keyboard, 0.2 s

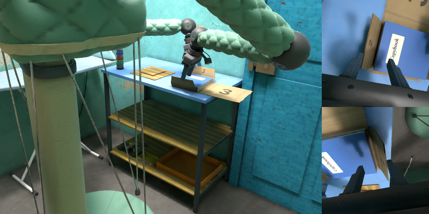R 132 452 1403, -23 94 23, -55 7 -83, 51. L 202 452 1588, 26 94 -24, -55 -6 -83, 55. Base. Camera 1215, 1 40 91, 100 -2 0

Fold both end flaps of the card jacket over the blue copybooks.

R> d10 r4 w14 i1 j1 x1 L> a11 r4 s13 k2 l3 x1
